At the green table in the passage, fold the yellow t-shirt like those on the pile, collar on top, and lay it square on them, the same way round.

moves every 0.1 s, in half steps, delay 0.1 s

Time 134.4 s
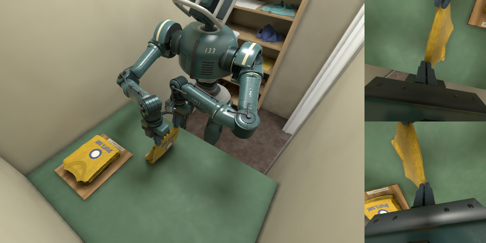C546 R481665374506600495581492442002e440629439 L499665399497598482419508558002e560616362

R491446497497510494500e480456501 L501446490497510494500e497442497
R489456498497512494500e490476499 L501458490497512494500e500450500
R487470499496516493500e488492508 L501470487494514495500e501460501
R486480498494520495500e483496512 L499478483494518495500e501468499
R484482499493522493500 L501484482493524493500e506468500
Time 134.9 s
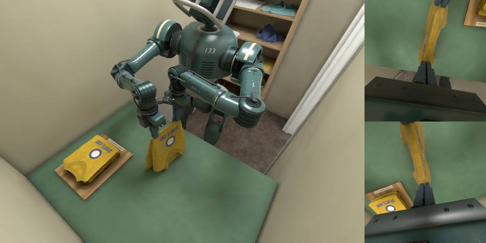C546 R479652374510599491574486434002e436621440 L499652396499598479426514566002e559601362

R483484501493526493500 L502486477493528493500e510460501
R480488501493530493500 L501488476493530493500e509466503
R480490501490532493500 L499488475490532493500
R480488501490534493500 L500490470490534493500
R482490502490536493500 L499490469488534495500
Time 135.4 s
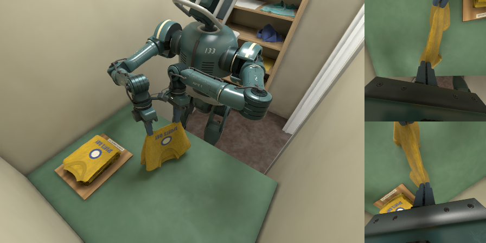C546 R474648373513597480553477419002e431622444 L500648390499596472447523582002e561593362

R483490503487534493500 L498490470488534495500
R483490503486532495500 L495490470486534495500
R485490502487532496500 L495488470486532495500
R487490502487530496500 L493488472487530496500
R487490502486528498500 L492490473486528498500
